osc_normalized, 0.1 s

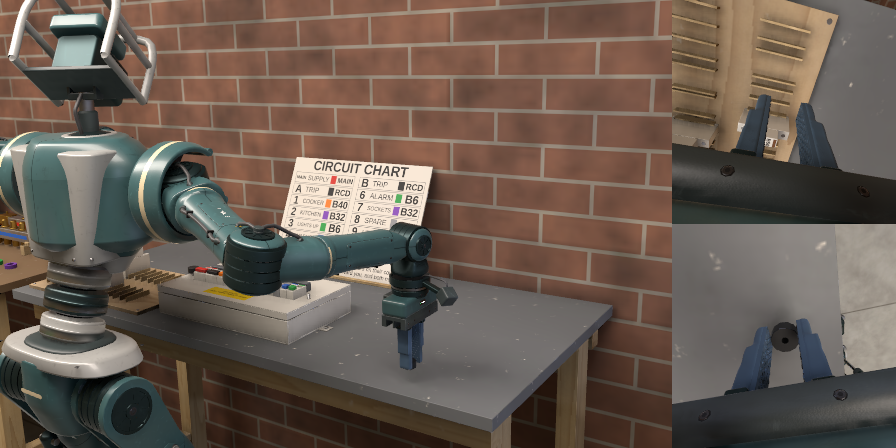R 205 -592 31, 1 0 -100, -100 -1 -1, 25. L 376 416 140, -1 0 -100, 100 1 -1, 26. Base. Camera -883 -1242 569, 78 58 -23, 59 -81 -3

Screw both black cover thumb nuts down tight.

[0.002, 0.003, 0.143, 0.000, 0.000, 0.000, 0.71, -0.030, -0.165, -0.014, 0.000, 0.000, 0.000, 0.42, 0.000, 0.000, 0.000]
